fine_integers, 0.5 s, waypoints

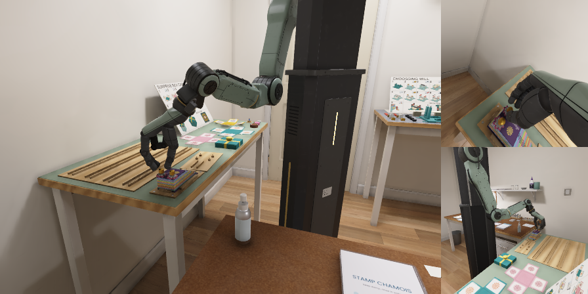R -33 543 85, 1 0 -100, 58 81 0, 16, tips 19 39 149, 31 74 150, 8 74 150, -14 50 77. Base. Camera -705 721 342, 84 -46 -30, -49 -87 -1
-3288,54330,8497,9550,29857,-14,1610,1922,3863,14884,3066,7369,14973,776,7398,14998,-1354,4961,7672,0,0,0

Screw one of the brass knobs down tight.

-3082,54248,8504,-222,31400,7,1659,1928,3801,14886,3064,7379,14972,774,7408,14995,-1358,4825,7942,5,-1,-4
